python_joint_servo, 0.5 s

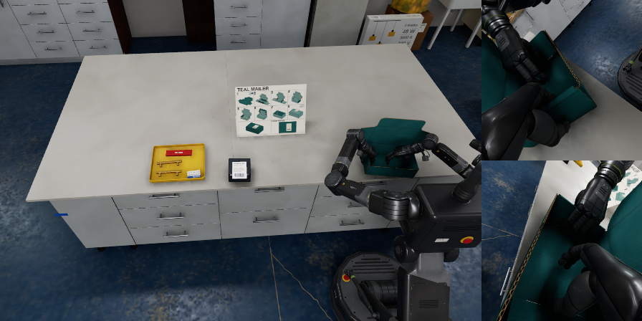R joints 53 26 -50 93 -112 74 157, 487 -39 27, 0 0 -100, 30 95 0, 61, tips 15 11 124, 23 87 125, 7 87 126, -10 41 66, -22 39 60. L joints 55 28 -43 78 85 -89 -64, 502 128 23, 1 0 -100, 15 99 0, 3, tips 16 -38 122, 19 -56 123, 5 -57 123, -12 -58 120, -27 -60 108. Torso joints 273. Base. Camera -690 865 1466, 65 -2 -76, -3 -100 0
right.servo_j([0.929, 0.448, -0.866, 1.627, -1.946, 1.299, 2.734])
right.gripper.move(0.061)
right.move_thumb(0.015, 0.011, 0.124)
right.move_index(0.023, 0.087, 0.125)
right.move_middle(0.007, 0.087, 0.126)
right.move_ring(-0.010, 0.041, 0.066)
right.move_little(-0.022, 0.039, 0.060)
left.servo_j([0.968, 0.492, -0.757, 1.364, 1.476, -1.551, -1.110])
left.gripper.move(0.003)
left.move_thumb(0.016, -0.038, 0.122)
left.move_index(0.019, -0.056, 0.123)
left.move_middle(0.005, -0.057, 0.123)
left.move_ring(-0.012, -0.058, 0.120)
left.move_little(-0.027, -0.060, 0.108)
torso.move(0.273)
base.move(0.000, 0.000, 0.000)

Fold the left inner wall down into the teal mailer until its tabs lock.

right.servo_j([0.928, 0.452, -0.865, 1.616, -1.923, 1.303, 2.694])
right.gripper.move(0.070)
right.move_thumb(0.014, 0.002, 0.124)
right.move_index(0.023, 0.086, 0.125)
left.servo_j([0.957, 0.488, -0.764, 1.352, 1.470, -1.542, -1.118])
left.gripper.move(0.000)
left.move_thumb(0.020, -0.071, 0.105)
left.move_index(0.019, -0.040, 0.116)
left.move_middle(0.004, -0.049, 0.120)
left.move_ring(-0.012, -0.057, 0.120)
